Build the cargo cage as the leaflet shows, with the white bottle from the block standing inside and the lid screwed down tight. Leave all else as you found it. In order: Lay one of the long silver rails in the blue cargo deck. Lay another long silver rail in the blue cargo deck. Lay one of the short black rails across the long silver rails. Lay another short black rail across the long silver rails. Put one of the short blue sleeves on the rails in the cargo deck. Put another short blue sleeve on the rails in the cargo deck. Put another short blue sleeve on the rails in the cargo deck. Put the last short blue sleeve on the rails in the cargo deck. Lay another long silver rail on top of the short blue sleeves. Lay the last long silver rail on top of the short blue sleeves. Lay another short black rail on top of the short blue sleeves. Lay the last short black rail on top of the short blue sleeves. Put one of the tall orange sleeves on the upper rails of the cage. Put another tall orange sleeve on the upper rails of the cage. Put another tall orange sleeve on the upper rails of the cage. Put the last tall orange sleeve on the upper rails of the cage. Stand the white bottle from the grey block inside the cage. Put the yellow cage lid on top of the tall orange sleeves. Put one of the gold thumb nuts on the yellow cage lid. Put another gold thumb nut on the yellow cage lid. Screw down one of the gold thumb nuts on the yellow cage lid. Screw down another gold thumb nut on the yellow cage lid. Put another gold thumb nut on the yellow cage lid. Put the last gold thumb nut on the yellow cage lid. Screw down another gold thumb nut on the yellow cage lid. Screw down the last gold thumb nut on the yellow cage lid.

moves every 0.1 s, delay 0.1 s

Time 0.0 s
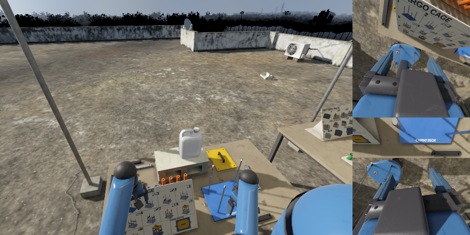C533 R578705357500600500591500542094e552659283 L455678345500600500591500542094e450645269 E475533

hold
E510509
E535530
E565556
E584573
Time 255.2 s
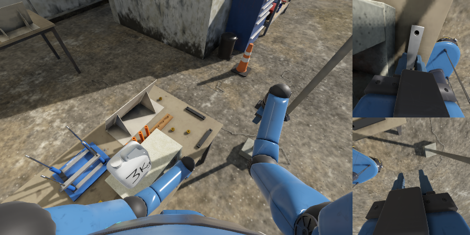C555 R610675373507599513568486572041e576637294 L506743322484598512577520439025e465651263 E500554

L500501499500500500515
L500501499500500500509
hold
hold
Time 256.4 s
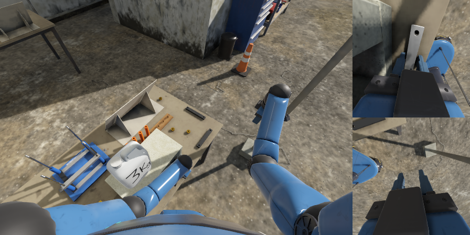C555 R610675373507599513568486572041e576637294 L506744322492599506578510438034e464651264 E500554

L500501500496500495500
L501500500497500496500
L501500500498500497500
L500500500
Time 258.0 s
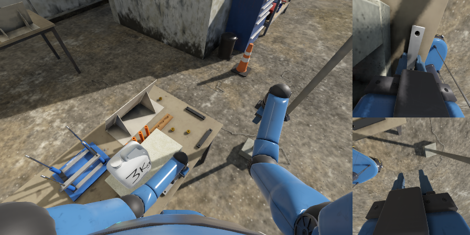C555 R610675373507599513568486572041e576637294 L506744322500600500578500438023e462651265 E500554

L501470501499499501500
L503465502498498502500
L509462507497497506500
L515461513495496511500
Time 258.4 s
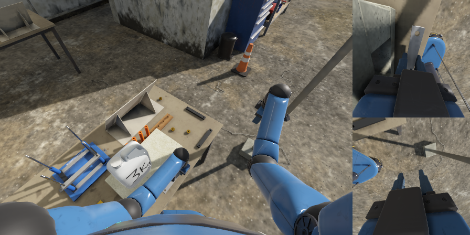C555 R610675373507599513568486572041e576637294 L507732322499600499579500439023e461652262 E500554

L518458518493495513500
L516455520492495513500
L509452522490496510500
L501452524489498506500
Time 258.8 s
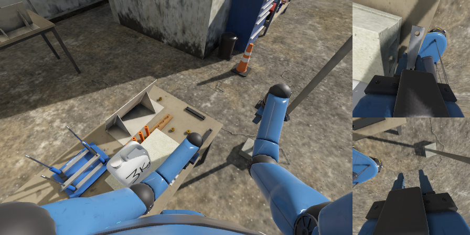C555 R610675373507599513568486572041e576637294 L513714329482598489582509444023e472646274 E500554

L492456528489500501500
L486461532490502497500
L481468536493503493500
L477474539496504491500
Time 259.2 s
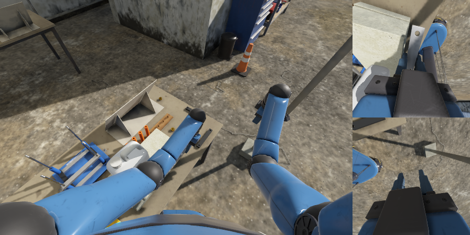C555 R610675373507599513568486572041e576637294 L511695341479594474582502443023e478636290 E500554

L472478539498504491500
L469480537499504491500
L465482533500503492500
L461483531501503493500
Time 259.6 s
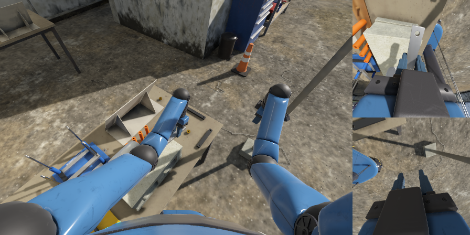C555 R610675373507599513568486572041e576637294 L499685358491595471578488438023e472630302 E500554

L458485528501502494500
L456486526502502495500
L454487523502502497500
L453486521502501498500
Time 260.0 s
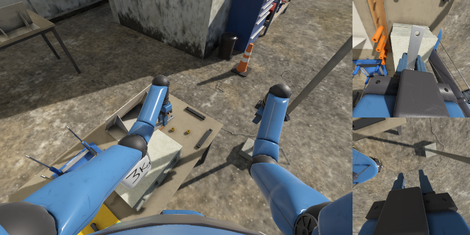C555 R610675373507599513568486572041e576637294 L481679371500596473574482435023e463626309 E500554

L451487518502500499500
L450488515502500500500
L449488513502500502500
L448488510502499503500
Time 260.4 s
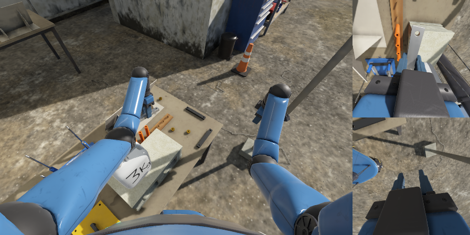C555 R610675373507599513568486572041e576637294 L459674379502597476573482434023e452622314 E500554

L447488508502498504500
L447488506502497505500
L447487503501497506500
L446486501501496506500
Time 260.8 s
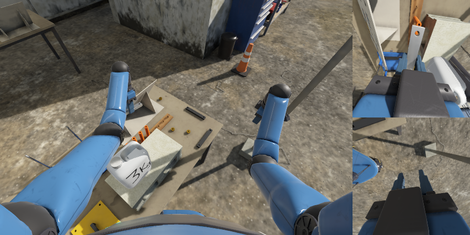C555 R610675373507599513568486572041e576637294 L436669383498598479575488435023e443619316 E500554

L446486499501495507500
L447485497500495509500
L447484494500494510500
L448483492501493510500
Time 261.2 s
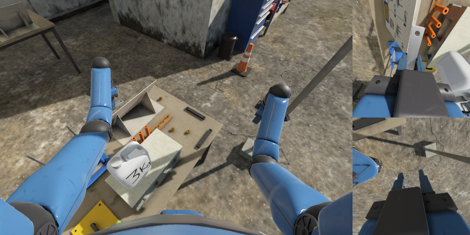C555 R610675373507599513568486572041e576637294 L412663383489597479580496441023e434616317 E500554

L449482490501492511500
L449481488500492510500
L450484484501493507500
L451489481502494504500
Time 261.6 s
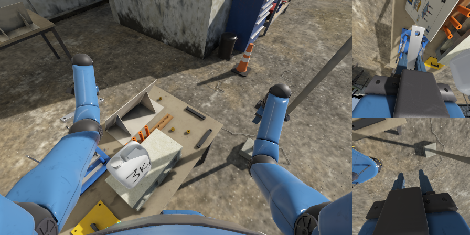C555 R610675373507599513568486572041e576637294 L392657380478595479586508449023e425615316 E500554

L454499477501498497500
L458508474501502491500
L460515475503505489500
L463518480505507489500
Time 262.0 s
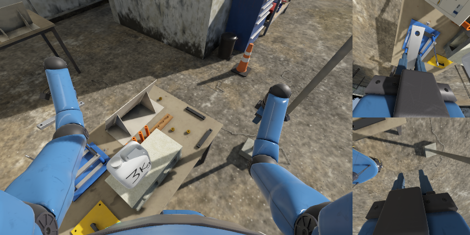C555 R610675373507599513568486572041e576637294 L368655369482596480588507454023e414616311 E500554

L466517484506508490500
L469514488507507493500
L474512490507505495500
L479510491506504496500
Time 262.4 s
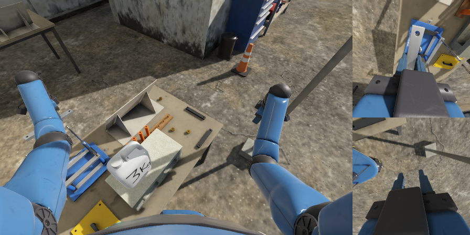C555 R610675373507599513568486572041e576637294 L353663362495599490583499444023e403616304 E500554

L483507492505503498500
L486504494504502499500
L492503496503502499500
L495501497
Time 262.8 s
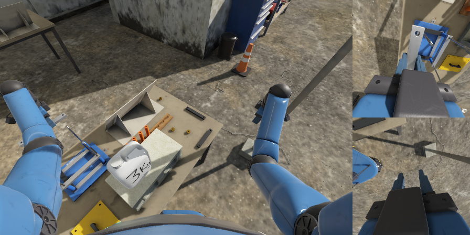C555 R610675373507599513568486572041e576637294 L346667359499600497580499440023e398616300 E500554

hold
hold
L501499500500500500500
hold
hold
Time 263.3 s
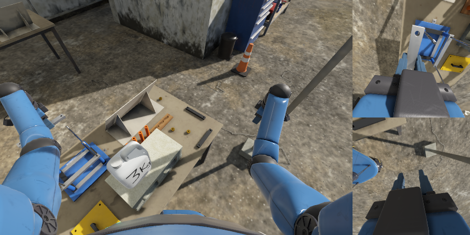C555 R610675373507599513568486572041e576637294 L344668358500600500579500439023e397616299 E500554

hold
L503499495
L506499491
L508499487
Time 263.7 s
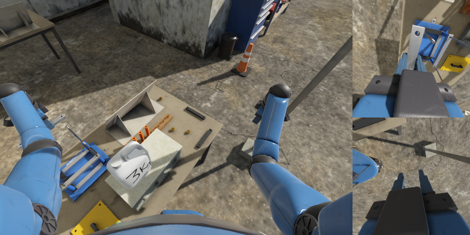C555 R610675373507599513568486572041e576637294 L345668357500600500579500439023e398617299 E500554

L510499484
L511500484
L510500485
L508499487
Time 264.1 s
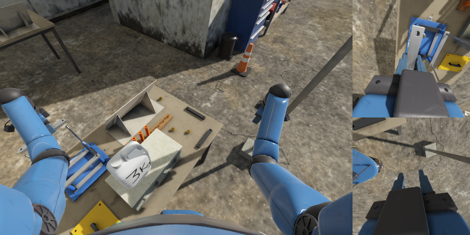C555 R610675373507599513568486572041e576637294 L349668351500600500579500439023e402625294 E500554

L506499490500501499500
L504500494
L503500497
hold
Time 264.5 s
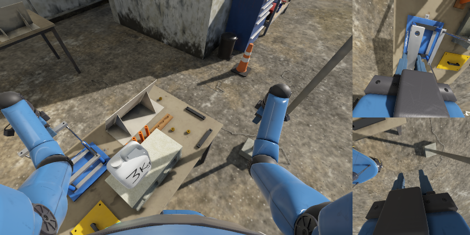C555 R610675373507599513568486572041e576637294 L351668347501600500579500438023e404629291 E500554

L501500499
L500501499
L500502500
L500503500
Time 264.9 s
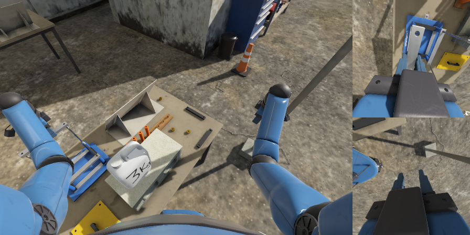C555 R610675373507599513568486572041e576637294 L351669347501600500579499438023e404629290 E500554

L500503500
L500504499
L500503500
L500501500
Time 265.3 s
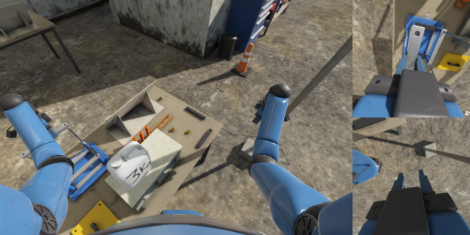C555 R610675373507599513568486572041e576637294 L351671347501600500579499438023e405630290 E500554

hold
hold
L500505499
L500511499
L501517499
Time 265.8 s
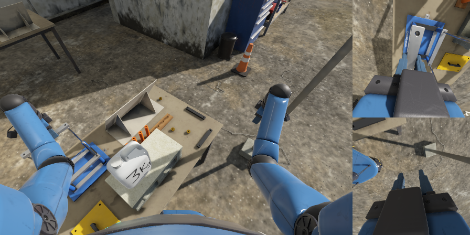C555 R610675373507599513568486572041e576637294 L351673347501600500579500439023e405630290 E500554

L500522500
L500530500
L500535500
L501537500
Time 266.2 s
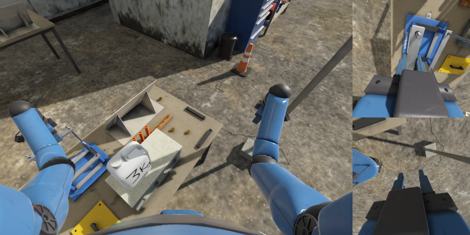C555 R610675373507599513568486572041e576637294 L351683347501600500579499439023e405631289 E500554

L500535499
L500531499
L500525499
L501518500
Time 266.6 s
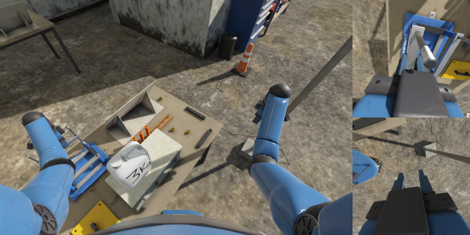C555 R610675373507599513568486572041e576637294 L351699347501600500579499438023e405631289 E500554

L500512500
L500505500
L500500499
hold
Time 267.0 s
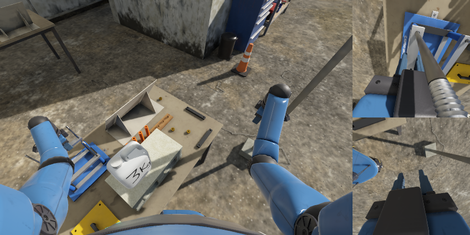C555 R610675373507599513568486572041e576637294 L351705347501600500579499438023e405630290 E500554

hold
R500500500 L500499500
R500505500e500505500 L500504500e500505500
R500513500e500513500 L500512500e501514500
